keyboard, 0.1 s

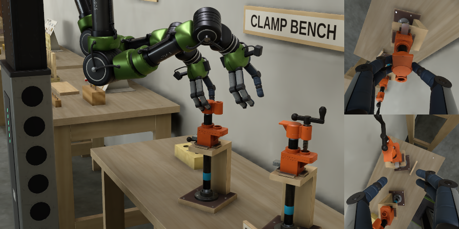R 220 321 1387, 41 91 -11, -56 15 -82, 61, tips 0 -40 146, 12 38 147, -12 38 147. L 114 399 1618, 29 94 -17, 51 1 86, 31, tips 0 27 144, 12 -22 147, -12 -21 147. Base. Camera 736, 0 26 97, 100 0 0

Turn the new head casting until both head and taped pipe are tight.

L> r1 q3 x15
